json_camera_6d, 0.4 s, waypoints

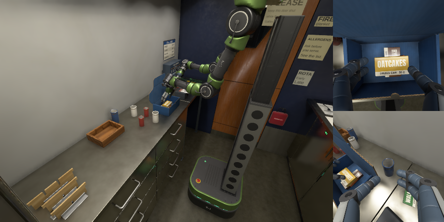R 41 -304 1510, -78 62 13, -26 -51 82, 35, tips 0 -27 146, 12 26 146, -12 26 147. L 1 -106 1343, -26 73 64, 57 -41 71, 86, tips 0 51 145, 12 -52 147, -12 -52 147. Base. Camera 1580, 2 -86 -51
{"right": {"position": [0.041, -0.304, 1.510], "rotation": [-0.575, -0.604, -0.551, -0.258, -0.505, 0.823], "gripper": 0.035, "thumb": [0.000, -0.027, 0.146], "index": [0.012, 0.026, 0.146], "middle": [-0.012, 0.026, 0.147]}, "left": {"position": [0.001, -0.106, 1.343], "rotation": [-0.777, -0.549, 0.307, 0.572, -0.414, 0.708], "gripper": 0.086, "thumb": [0.000, 0.051, 0.145], "index": [0.012, -0.052, 0.147], "middle": [-0.012, -0.052, 0.147]}, "base": [0.000, 0.000, 0.000]}

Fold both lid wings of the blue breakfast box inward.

{"right": {"position": [0.036, -0.292, 1.504], "rotation": [-0.577, -0.598, -0.556, -0.276, -0.499, 0.822], "gripper": 0.035, "thumb": [0.000, -0.027, 0.146], "index": [0.012, 0.025, 0.146], "middle": [-0.012, 0.026, 0.147]}, "left": {"position": [-0.055, -0.101, 1.240], "rotation": [-0.529, -0.817, 0.231, 0.774, -0.353, 0.525], "gripper": 0.049, "thumb": [0.000, 0.032, 0.145], "index": [0.012, -0.031, 0.147], "middle": [-0.012, -0.031, 0.146]}, "base": [0.000, -0.001, -0.001]}
